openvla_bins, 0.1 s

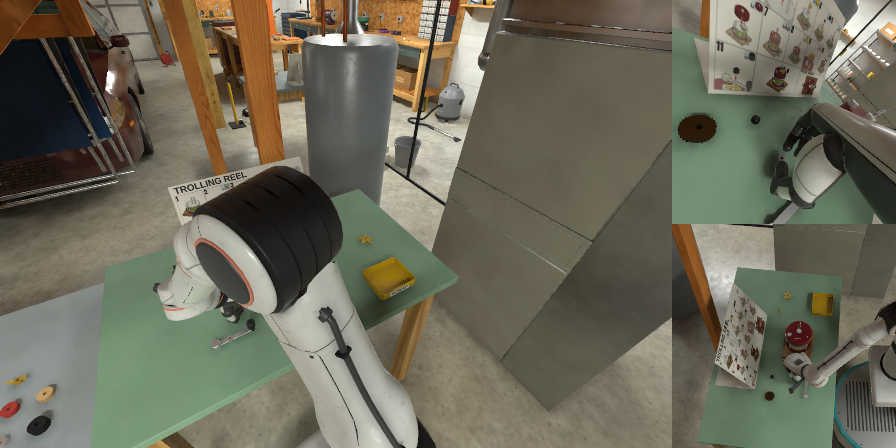R -258 240 833, 1 75 67, 36 -63 69, 9, tips 24 45 155, 25 89 157, 9 62 106, -14 57 93, -31 56 85. Base. Camera 722, 0 -77 -63

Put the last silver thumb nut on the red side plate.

128 128 128 128 128 128 5 128 128 128 128 128 128 128 128 128 128 128 128 128 128 128 128 128 128
